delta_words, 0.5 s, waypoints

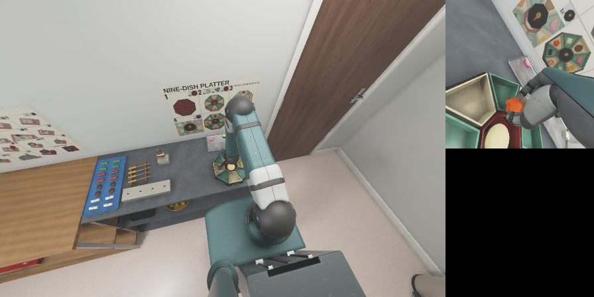R 14 910 526, 13 99 7, -45 0 89, 17, tips 15 25 124, 15 69 125, 6 44 67. Base. Camera 985, 0 83 56, 100 0 0

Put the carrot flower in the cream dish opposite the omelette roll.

R left 44 down 11 near 52 tipnear 1 ccw 5 tipleft 2 close 15t500504499i500496499m500500500 B500500500
